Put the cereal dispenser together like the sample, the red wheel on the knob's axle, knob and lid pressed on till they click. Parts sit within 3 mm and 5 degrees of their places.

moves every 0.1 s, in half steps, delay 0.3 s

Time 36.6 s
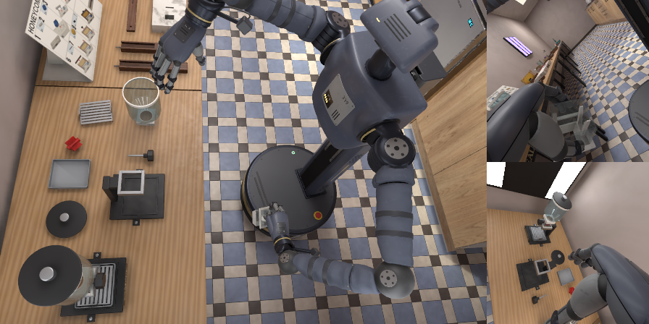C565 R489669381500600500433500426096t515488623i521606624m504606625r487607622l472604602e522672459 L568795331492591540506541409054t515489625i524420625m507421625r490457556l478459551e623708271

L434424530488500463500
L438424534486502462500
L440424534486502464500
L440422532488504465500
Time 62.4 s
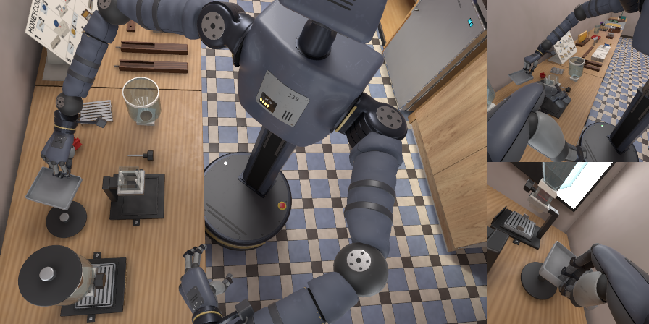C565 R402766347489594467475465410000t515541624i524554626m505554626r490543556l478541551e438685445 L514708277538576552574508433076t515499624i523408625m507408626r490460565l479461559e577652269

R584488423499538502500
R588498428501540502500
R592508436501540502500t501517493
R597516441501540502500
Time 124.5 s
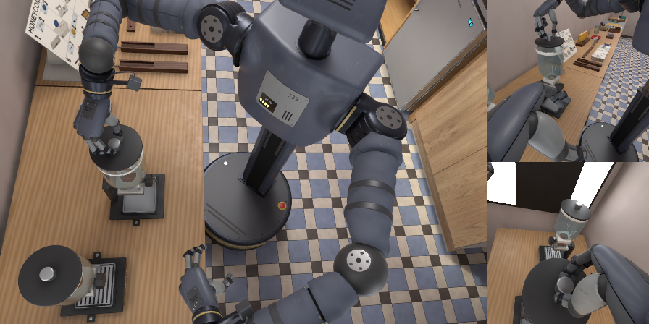C565 R448699346524596490456502410019t517525625i523559626m507559625r490543556l478542551e439682448 L514708277538576552574508434076t515499624i523408625m507408626r490460565l479461559e577652269

R500508500492500500500
R501514502494500500500
R501518502t503537485i494476488
R500522500
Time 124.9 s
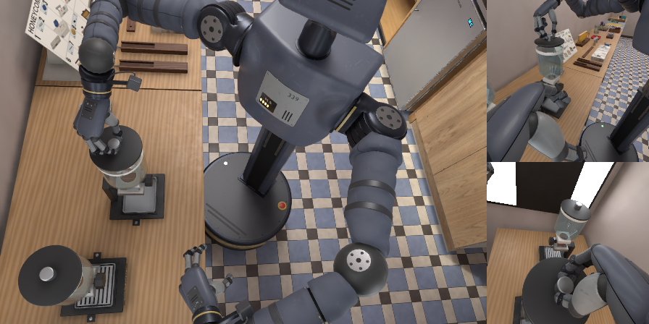C565 R448700346524596488456500410019t516525625i526558625m507560625r490543556l478542551e439681450 L514708277538576552574508434076t515499624i523408625m507408626r490460565l479461559e577652269

R500522500
R500514500i497477489
R500504500
hold
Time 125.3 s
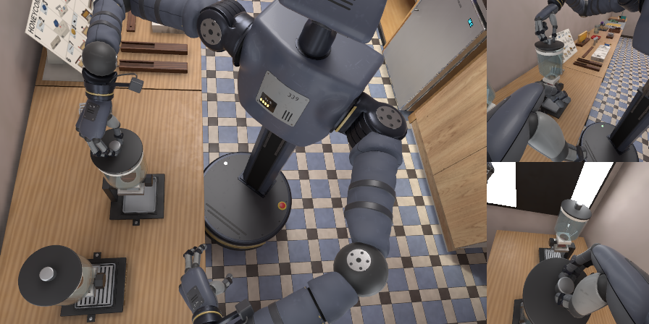C565 R448704346524596486456498410019t515525625i522559626m506560625r490543556l478542551e441681453 L514708277538576552574508434076t515499624i523408625m507408626r490460565l479461559e577652269

hold
R500510500
R500520500
R499528502
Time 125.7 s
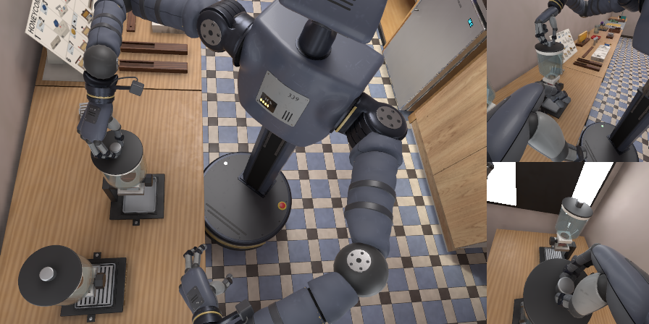C565 R448705346524596486456498410019t515525625i522559626m506560625r490543556l478542551e441681453 L514708277538576552574508434076t515499624i523408625m507408626r490460565l479461559e577652269

R500536500
R500538500i498481492m499484493
R498532499
R498516499
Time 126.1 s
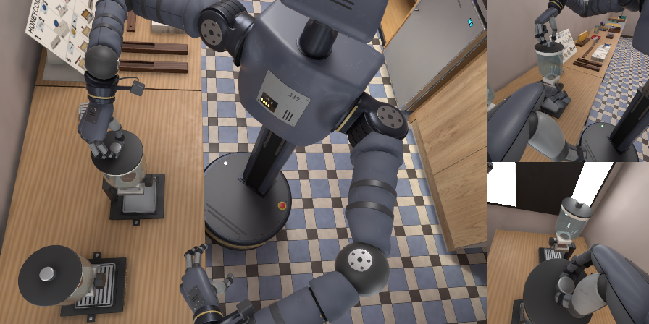C565 R448706346523596484456496410019t516525624i522559626m506560624r490543556l478542551e441681453 L515707277538577552574508433076t515499624i523408625m507408626r490460565l479461559e577652269

R498498499
R498490499
R500488500
R504488501
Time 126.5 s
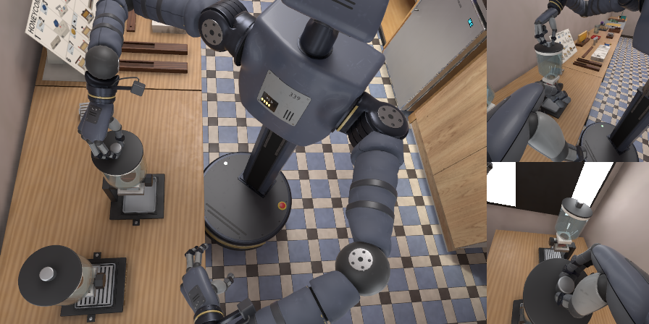C565 R448706346524596486456497410019t516526624i523559626m506560625r490543556l478542551e441681453 L515708277538577552574508434076t515499624i523408625m507408626r490460565l479461559e577652269

hold
hold
hold
R498504499
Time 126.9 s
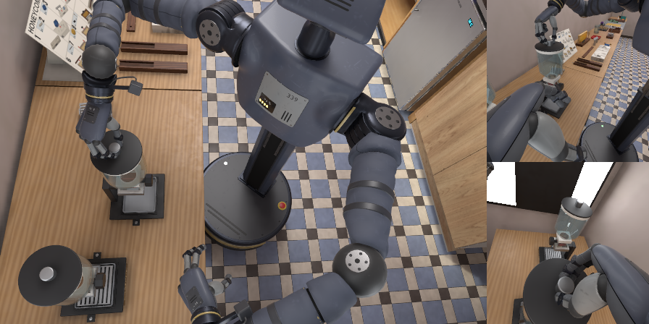C565 R448705346524596486456498410019t516526624i523559626m506560625r490543556l478542551e440681452 L514708277538576552574508433076t515499624i523408625m507408626r490460565l479461559e577652269

R498510499
hold
R501500502
hold
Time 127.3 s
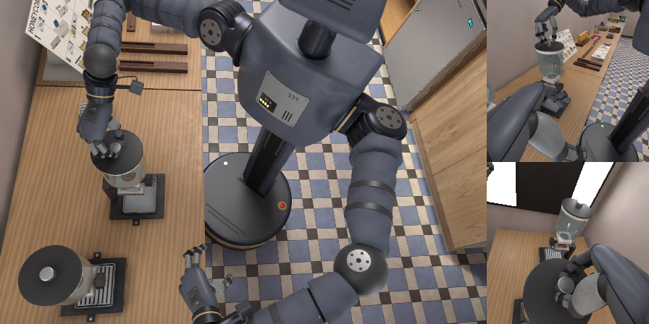C565 R448705346524596486456498410019t516526624i523559626m506560625r490543556l478542551e441681453 L514708277538576552574508434076t515499624i523408625m507408626r490460565l479461559e577652269

hold
R500502500t502528491i498485495m499487494
Rt501510498i499495498m500495498
Rt500499500i500501500m500501500
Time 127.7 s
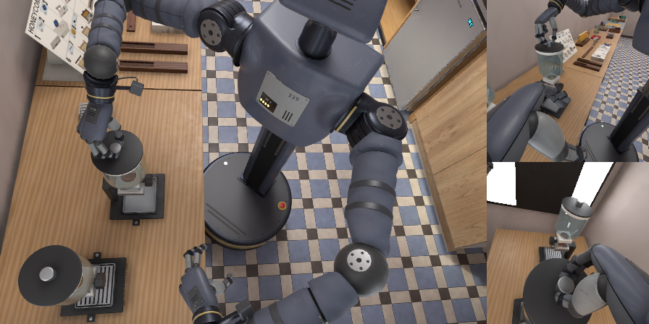C565 R448706346524596486456498410019t516525624i523559626m506560625r490543556l478542551e441681453 L514708277538576552574508434076t515499624i523408625m507408626r490460565l479461559e577652269

Rt500498500i499502500m501502500
Rt500497500i499503500m500503500
Rt500497500i499504500m500504500
R500500500t499491499i500515499m500515500r500500503l500500503
Rt499493500m500519500r500499503l500499503
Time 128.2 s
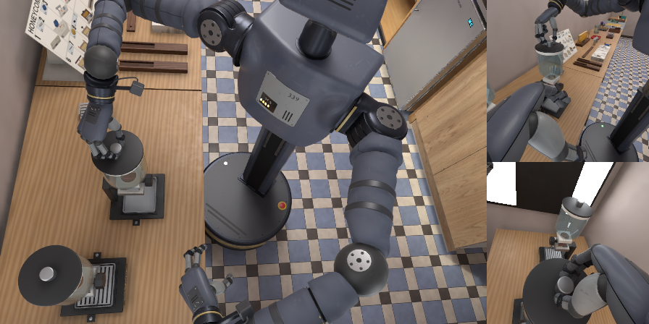C565 R448706346524596486456498410024t516523625i523562626m506562625r490543556l478542551e441681453 L514708277538576552574508434076t515499624i523408625m507408626r490460565l479461559e577652269

Rt499496500m500518500r500498507l501498506
Ri501503500r500499503l500499504
R500496500t500501500m500499500r500500502
R500486500m500495500r500500502l500500502
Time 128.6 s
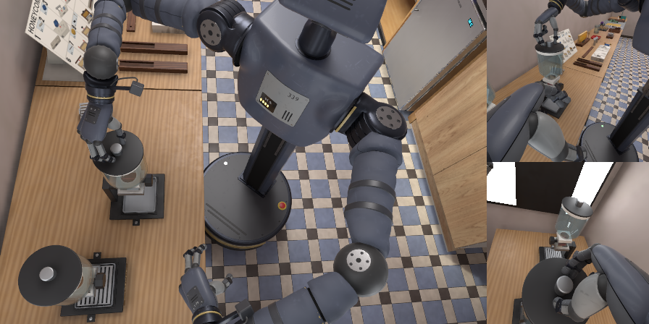C565 R448706346524596486456498410047t515515624i523576625m506578625r490542559l478541554e441681453 L514708277538576552574508433076t515499624i523408625m507408626r490460565l479461559e577652269

R500472500t500501500m500494500
R500462500r500500502
R500458500r500500502l501500501
R500466500
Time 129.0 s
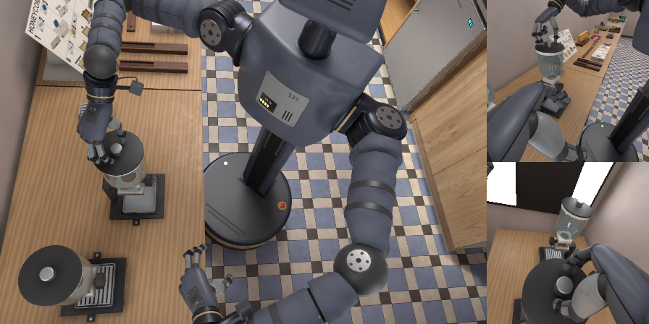C565 R448704346524596486456498410048t515516624i524578625m506579625r490541563l478540558e440680452 L514708277538576552574508433076t515499624i523408625m507408626r490460565l479461559e577652269

R502478501
R502490501r500499501l500499501
hold
hold
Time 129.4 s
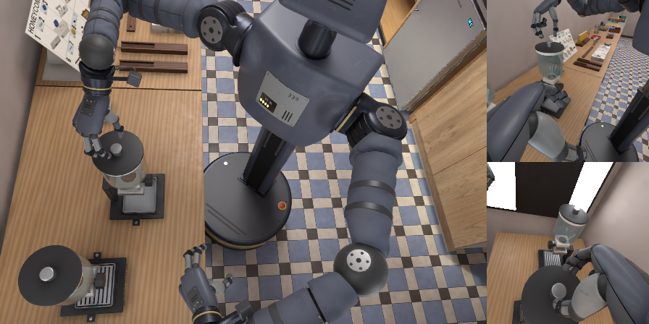C565 R448696346524596486456498410047t515516624i524577625m506577625r490541565l479540559e439680450 L514708277538576552574508433076t515499624i523408625m507408626r490460565l479461559e577652269

R489484507t500504500i500496500m500497500
R477474514498502499500t500512500i500488500m500489500
R469484520498504501500t500512500i500488500m500489500e510448536
R468504524499506502500t500503500i500498500m500499500e515450546
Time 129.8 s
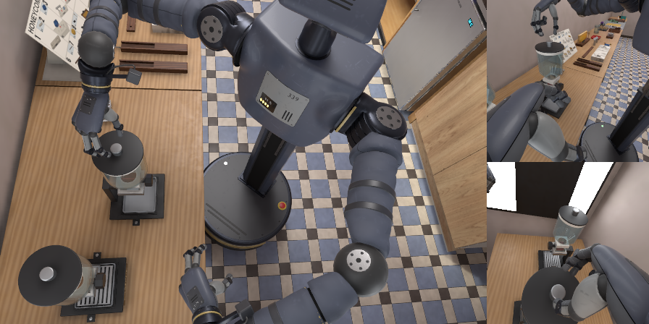C565 R448695346524596486456498410046t515516624i524577625m506577625r490540566l479539560e439679450 L514708277538576552574508433076t515499624i523408625m507408626r490460565l479461559e577652269

R470512522499506504500t501514496i499493498m500494498r500501498l500501498e516486530
R473516521499504504500t500501500i500498500m500499500r500501500l501500500
R468518524499506502500t501512496i499491498m500493498r500500499l501500499
R456534537499512504500t499496502i500501501m500500502r500500501l500500501
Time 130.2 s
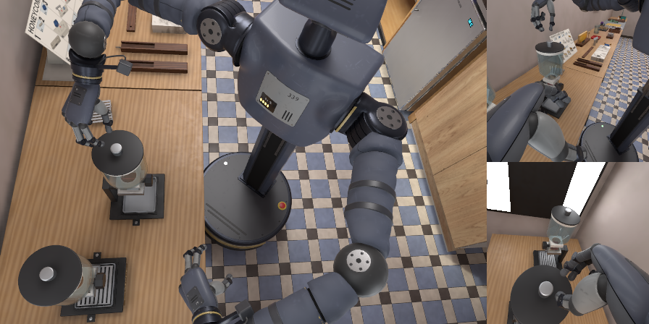C565 R441693351523596484453497412027t515526624i524568626m506569625r490540566l479539560e441672458 L514708277538576552574508434076t515499624i523408625m507408626r490460565l479461559e577652269

R442552554497518510500t500504500i500498500m500498500l500500499
R441564566497522511500t501513496i499494498m500494498r500500498l500500498
R446568569499524510500t500497501i500502500m501500500r500500501l500500501
R454572570501524511500m500502501l500500501
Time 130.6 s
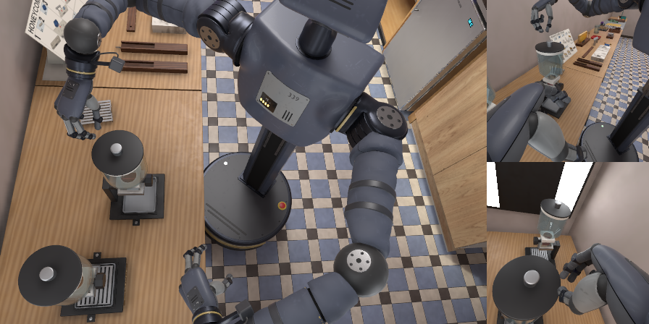C565 R433699357519596481448494415015t515533623i523562625m506564625r490540565l479539559e449690460 L514708277538576552574508434076t515499624i523408625m507408626r490460565l479461559e577652269

R459574567500524513500t499489503m500504502
R463576566498522512500
R467576569499522510500
R470578570501522511500
